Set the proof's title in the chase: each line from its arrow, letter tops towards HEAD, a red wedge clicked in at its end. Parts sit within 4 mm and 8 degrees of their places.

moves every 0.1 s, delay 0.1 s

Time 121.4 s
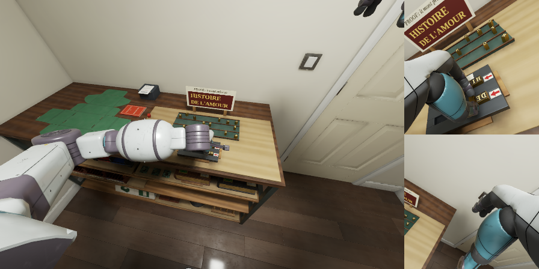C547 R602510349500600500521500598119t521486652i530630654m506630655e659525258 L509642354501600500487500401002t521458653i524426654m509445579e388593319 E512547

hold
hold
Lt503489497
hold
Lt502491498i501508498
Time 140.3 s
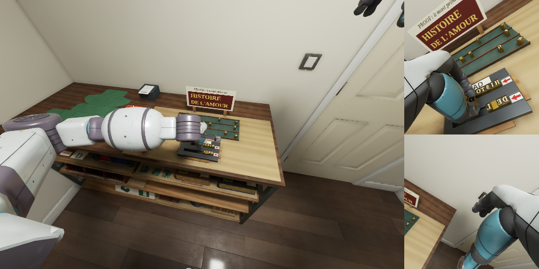C547 R602510350500600500521500598119t521486652i530630654m506630655e659525258 L501635357501600501485501401003t521459653i524427655m509445580e380579321 E512547

L501504495
L500503499
L500502500
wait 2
L500501501
L501504501501498500500
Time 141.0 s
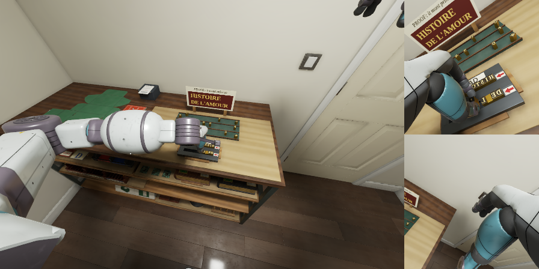C547 R602510349500600500521500598119t521486652i530630654m506630655e659525258 L501637356501600500484500401003t521459653i524427655m509445580e380579321 E512547

L501505501501496500500
L500506501
L500506500
L500506499
L501505499t503489497m500500499
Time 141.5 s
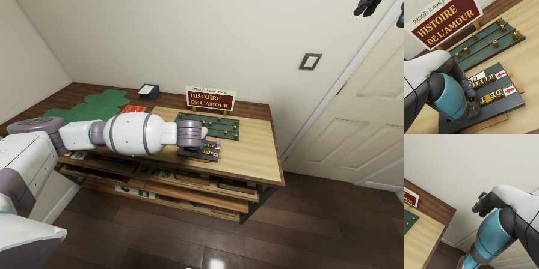C547 R602510349500600500521500598119t521486652i530630654m506630655e659525258 L501640356501600501488501401003t521459653i524427655m509445580e381582320 E512547

L502505500
L502505500
L502504500
L502503500
hold
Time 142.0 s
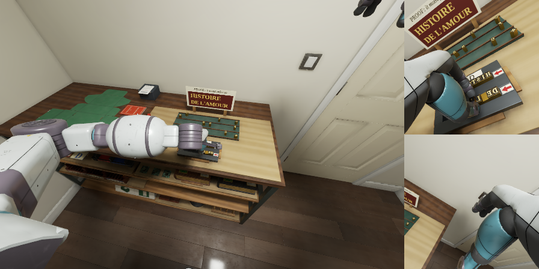C547 R602510349500600500521500598119t521486652i530630654m506630655e659525258 L502642356501600501487501401003t522459653i524427655m509445579e382583320 E512547

hold
Li501510497
Lt501495499i500505499
Lt500501500i501500500
Li501500500
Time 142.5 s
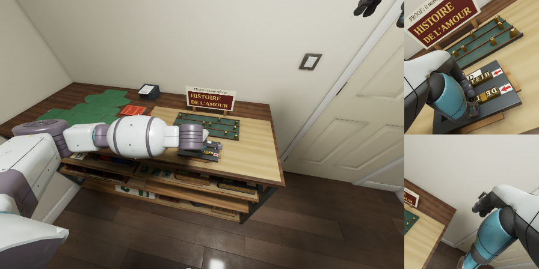C547 R602510349500600500521500598119t521486652i530630654m506630655e659525258 L503642356501600501487501401003t522459653i524426655m509445579e382583320 E512547

Lt500501500i500499500
hold
Lt500501500i499498500
Lt500504499i499496499
Lt501505499i500495499
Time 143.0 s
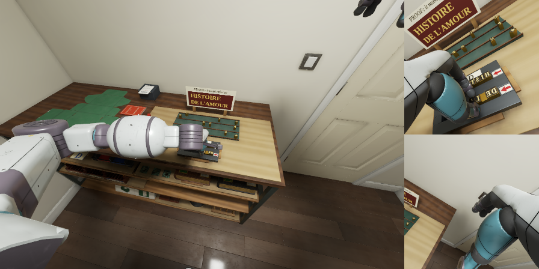C547 R602510349500600500521500598119t521486652i530630654m506630655e659525258 L503642356501600501487501401006t522462653i524424655m509445579e382583320 E512547

Lt501503500m500500502
Lt500500501i500498500m500501507
L500498500m500500507
L500494500m500500507
L500489500m499500507e499493503
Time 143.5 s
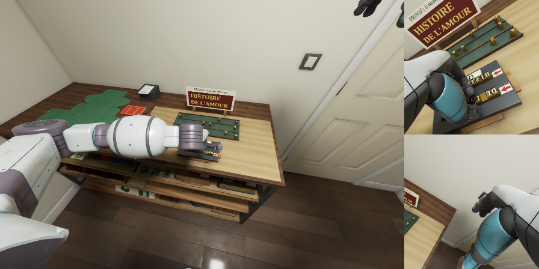C547 R602510349500600500521500598119t521486652i530630654m506630655e659525258 L503642356501600501487501401011t522464654i524420655m509445585e382583321 E512547

L500485500e499490504
L497486506500501500500m500501504
L494492515500503500500m500500502
L490496529501507499500m500500502
L485497542502510499500
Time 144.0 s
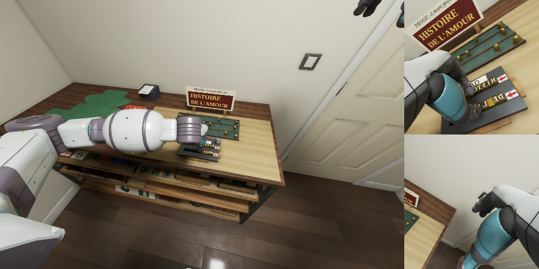C547 R602510350500600500521500598119t521486652i530630654m506630655e659525258 L501636360501600501484501401011t522464654i524420655m509446592e378578321 E512547

L481497550502512499500e481482492
L480498551502512499500e484482494
L480498552503512499500e488485495
L480499552503512500500
L481500552503513500500
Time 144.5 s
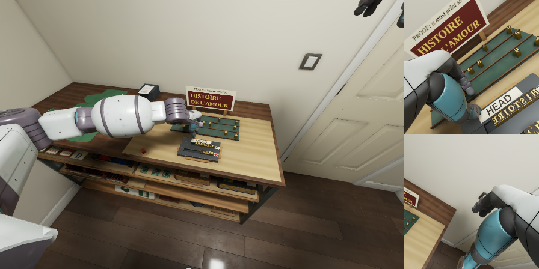C547 R602510349500600500521500598119t521486652i530630654m506630655e659525258 L491635387502600505463505407011t522464654i524420655m508446593e372569318 E512547

L480502551503512499500
L480502552503512499500e501491504
L480502552503512500500e505490507
L481502548503511500500e508493508
L484503542502510500500e509496508
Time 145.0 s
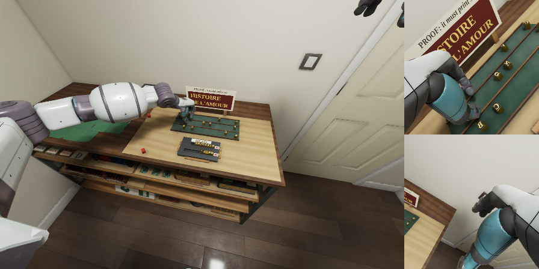C547 R602510349500600500521500598119t521486652i530630654m506630655e659525258 L481636414503600508443508419011t522464654i524420655m508446593e373565321 E512547

L488504532502507500500e509498508
L492503522502505500500
L495502512
hold
hold
